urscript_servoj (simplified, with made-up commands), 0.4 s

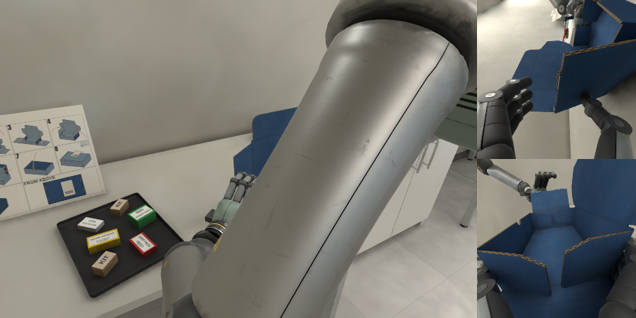R joints 33 31 -76 44 -44 67 89, 427 -104 32, -1 99 -11, 100 0 -4, 126, tips 0 -99 128, 23 97 132, 0 94 134, -23 93 134. L joints -19 43 -18 93 -22 43 17, 417 185 143, 56 -83 1, 0 -1 -100, 77, tips 0 48 145, 23 -47 147, 0 -47 147, -23 -47 147. Torso joints 868. Base. Camera -91 509 577, 76 -43 -48, -48 -88 2
right: servoj([0.5731, 0.5381, -1.3318, 0.7650, -0.7716, 1.1673, 1.5617])
right: rq_move(0)
right: set_thumb([0.000, -0.099, 0.128])
right: set_index([0.023, 0.097, 0.132])
right: set_middle([0.000, 0.094, 0.134])
right: set_ring([-0.023, 0.093, 0.134])
left: servoj([-0.3395, 0.7579, -0.3132, 1.6186, -0.3923, 0.7459, 0.2979])
left: rq_move(99)
left: set_thumb([0.000, 0.048, 0.145])
left: set_index([0.023, -0.047, 0.147])
left: set_middle([0.000, -0.047, 0.147])
left: set_ring([-0.023, -0.047, 0.147])
set_torso([0.868])
set_base([0.000, 0.000, 0.0000])

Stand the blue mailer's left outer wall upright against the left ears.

right: servoj([0.5872, 0.5129, -1.3679, 0.7222, -0.7769, 1.2026, 1.5864])
right: set_thumb([0.000, -0.096, 0.130])
right: set_index([0.023, 0.095, 0.133])
right: set_middle([0.000, 0.093, 0.134])
right: set_ring([-0.023, 0.091, 0.136])
left: servoj([-0.1864, 0.6526, -0.4532, 1.4220, -0.4516, 0.9267, 0.2622])
left: rq_move(97)
